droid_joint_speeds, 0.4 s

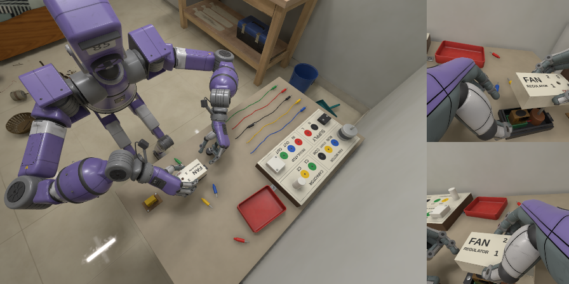R joints 112 44 -65 114 -118 56 -93, 574 -1 104, 0 71 -71, 100 0 0, 51, tips 15 14 125, 21 80 125, 4 81 125, -13 81 122. L joints 98 62 -55 119 76 -48 70, 550 103 80, -1 -73 -68, -100 1 1, 27, tips 15 -18 124, 15 -76 126, 6 -44 74, -10 -40 66. Torso joints 252. Base. Camera 784 -109 752, -34 35 -87, 66 75 4

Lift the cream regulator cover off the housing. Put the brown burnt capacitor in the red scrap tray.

[0.02, 0.06, 0.08, -0.71, 0.61, -0.18, -0.92, 0.62, 0.000, 0.000, 0.000, 0.000, 0.000, 0.000, 0.000, 0.000, 0.000, 0.000, 0.000, 0.000, 0.02, -0.12, -0.02, -0.05, -0.09, -0.04, 0.06, 0.72, 0.000, 0.000, 0.000, 0.000, 0.000, 0.000, 0.000, 0.000, 0.000, 0.000, 0.000, 0.000, 0.000, 0.000, 0.000, 0.000]
